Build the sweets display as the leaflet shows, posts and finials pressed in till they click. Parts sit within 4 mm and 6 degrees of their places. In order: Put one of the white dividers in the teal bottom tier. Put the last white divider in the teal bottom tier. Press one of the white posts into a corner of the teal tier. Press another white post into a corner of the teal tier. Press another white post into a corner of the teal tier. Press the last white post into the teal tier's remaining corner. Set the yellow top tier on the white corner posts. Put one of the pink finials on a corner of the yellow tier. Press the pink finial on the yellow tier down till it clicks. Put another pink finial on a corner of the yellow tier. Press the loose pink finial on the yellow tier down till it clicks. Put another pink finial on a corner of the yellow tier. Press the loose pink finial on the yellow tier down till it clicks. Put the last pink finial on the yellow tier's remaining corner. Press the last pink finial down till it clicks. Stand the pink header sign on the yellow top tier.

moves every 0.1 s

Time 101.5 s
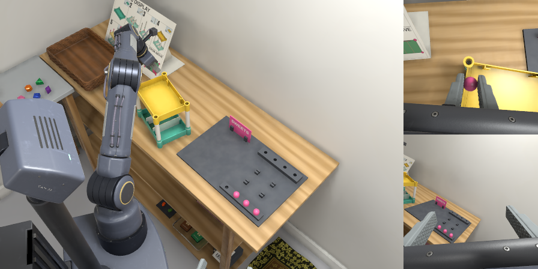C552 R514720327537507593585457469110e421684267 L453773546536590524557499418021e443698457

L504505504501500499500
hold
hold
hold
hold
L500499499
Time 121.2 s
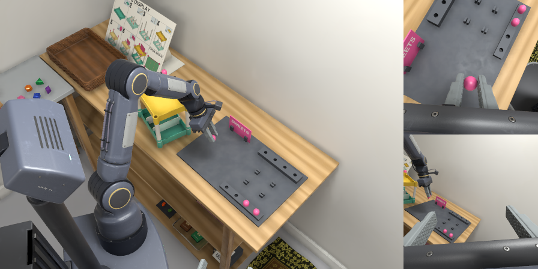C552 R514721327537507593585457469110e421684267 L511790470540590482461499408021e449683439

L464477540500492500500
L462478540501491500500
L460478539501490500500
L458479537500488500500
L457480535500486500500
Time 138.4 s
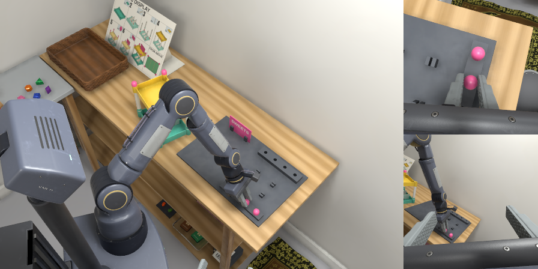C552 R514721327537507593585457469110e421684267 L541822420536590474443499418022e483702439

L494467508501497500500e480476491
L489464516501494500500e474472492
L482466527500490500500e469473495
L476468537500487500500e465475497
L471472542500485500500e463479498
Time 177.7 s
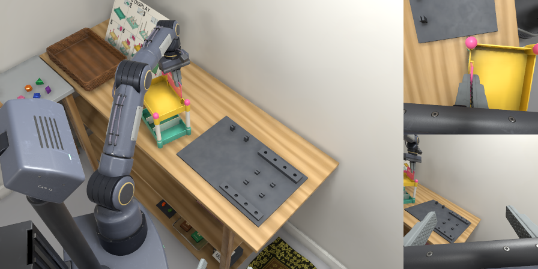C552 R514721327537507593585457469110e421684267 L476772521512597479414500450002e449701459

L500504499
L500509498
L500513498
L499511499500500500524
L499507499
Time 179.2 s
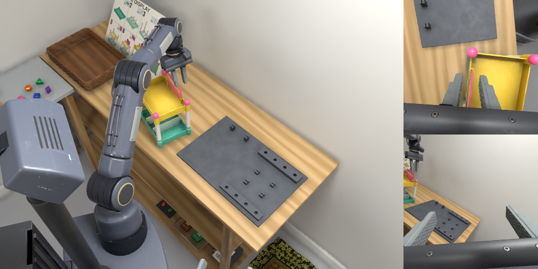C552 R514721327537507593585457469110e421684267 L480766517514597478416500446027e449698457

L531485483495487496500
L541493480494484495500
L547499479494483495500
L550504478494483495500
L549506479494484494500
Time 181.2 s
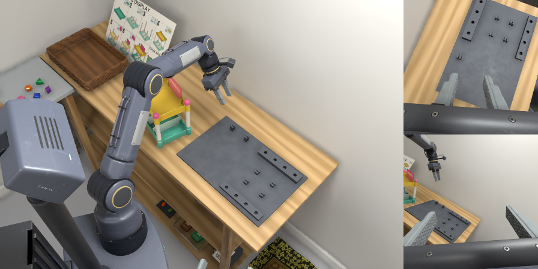C552 R514721327537507593585457469110e421684267 L523768499541588476450500413040e458695450

done
